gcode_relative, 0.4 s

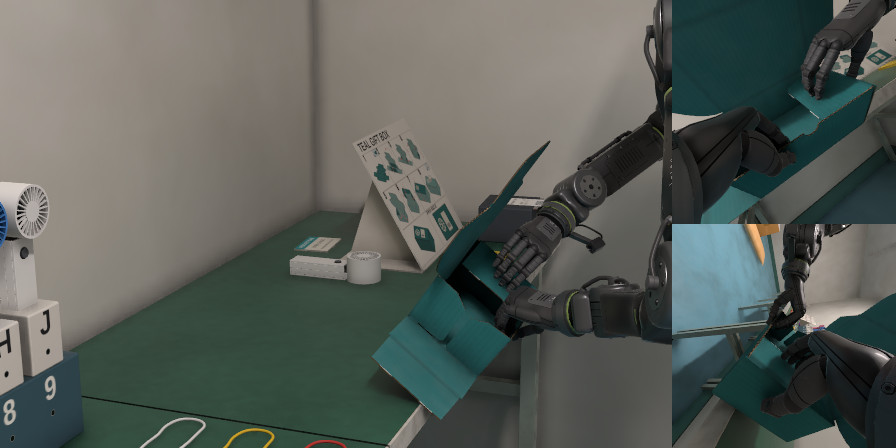R 351 -101 866, 60 26 -76, -16 96 21, 59, tips 13 4 104, 17 76 105, 3 77 105, -10 74 102, -23 73 92. L 320 26 830, 50 -37 -78, -80 16 -58, 0, tips 13 -32 103, 17 -41 104, 4 -40 104, -10 -38 102, -24 -40 92. Base. Camera -2 1522 1369, 36 -90 -24, -93 -37 -1

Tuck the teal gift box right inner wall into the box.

T1 G91 G1 X6.3 Y-4.4 Z-7.5 A-6.2 B-0.2 C-5.1 S53.0
T1 M100 (thumb) 0.2 5.2 0.0
T1 M100 (index) 0.0 3.3 -0.1
T1 M100 (middle) 0.2 1.4 -0.1
T1 M100 (ring) 0.0 -5.7 0.0
T1 M100 (little) 0.0 -6.2 0.3
